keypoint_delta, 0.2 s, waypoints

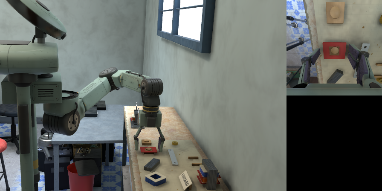R 46 497 1213, 0 100 0, 100 0 9, 82. Base. Camera 531, 1 23 97, 100 -5 0

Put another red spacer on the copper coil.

R500502499 B500500500
